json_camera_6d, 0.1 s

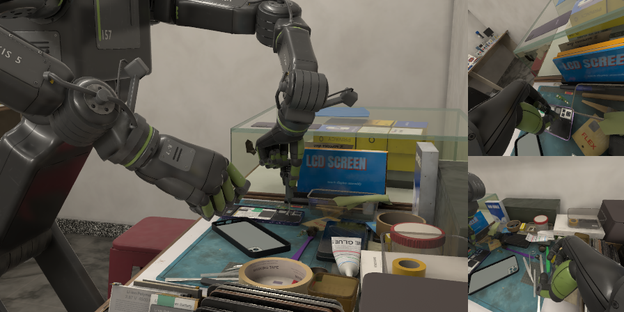R -29 63 729, 20 62 76, 95 5 -30, 16, tips 17 25 107, 17 69 108, 6 44 74, -10 40 66, -21 39 59. L 107 48 1039, 6 96 29, 38 24 -89, 1, tips 17 -34 124, 16 -56 126, 6 -45 62, -10 -44 55, -20 -38 54. Base. Camera 349, -1 -98 -21
{"right": {"position": [-0.029, 0.063, 0.729], "rotation": [0.222, -0.785, 0.578, 0.954, 0.052, -0.297], "gripper": 0.016, "thumb": [0.017, 0.025, 0.107], "index": [0.017, 0.069, 0.108], "middle": [0.006, 0.044, 0.074], "ring": [-0.010, 0.040, 0.066], "little": [-0.021, 0.039, 0.059]}, "left": {"position": [0.107, 0.048, 1.039], "rotation": [0.921, -0.165, 0.352, 0.384, 0.242, -0.891], "gripper": 0.001, "thumb": [0.017, -0.034, 0.124], "index": [0.016, -0.056, 0.126], "middle": [0.006, -0.045, 0.062], "ring": [-0.010, -0.044, 0.055], "little": [-0.020, -0.038, 0.054]}, "base": [0.000, 0.000, 0.000]}

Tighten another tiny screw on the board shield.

{"right": {"position": [-0.029, 0.064, 0.729], "rotation": [0.222, -0.786, 0.578, 0.954, 0.052, -0.297], "gripper": 0.016, "thumb": [0.017, 0.025, 0.107], "index": [0.017, 0.069, 0.108], "middle": [0.006, 0.044, 0.073], "ring": [-0.010, 0.040, 0.066], "little": [-0.021, 0.040, 0.059]}, "left": {"position": [0.107, 0.045, 1.038], "rotation": [0.922, -0.164, 0.352, 0.383, 0.244, -0.891], "gripper": 0.000, "thumb": [0.018, -0.052, 0.118], "index": [0.020, -0.036, 0.118], "middle": [0.006, -0.045, 0.062], "ring": [-0.010, -0.044, 0.055], "little": [-0.020, -0.038, 0.055]}, "base": [0.000, 0.000, 0.000]}
